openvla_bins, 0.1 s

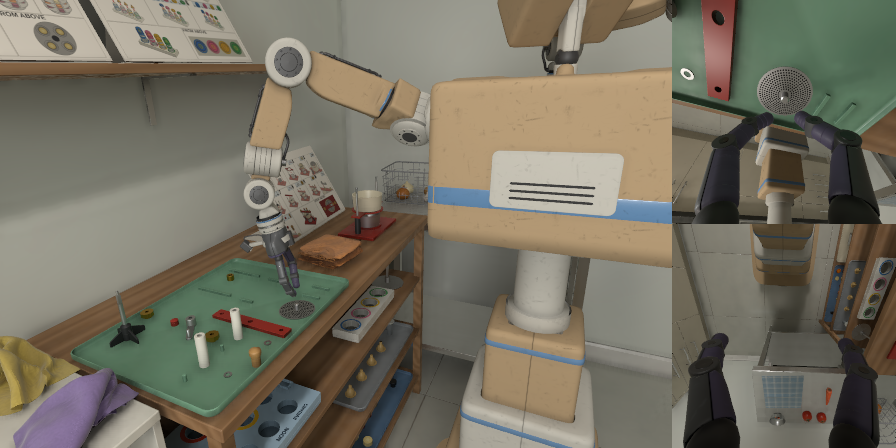R 536 -188 1039, 5 94 32, -88 -11 46, 126, tips 0 -74 146, 0 74 147. L -98 146 978, 29 91 29, 9 -32 94, 24, tips 0 20 146, 0 -20 146. Base. Camera 518, -5 -94 -33

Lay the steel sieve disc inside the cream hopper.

128 128 128 128 128 128 255 128 128 128 128 128 128 129 133 131 128 128 128 49 128 128 128 128 128 128 128 128 128
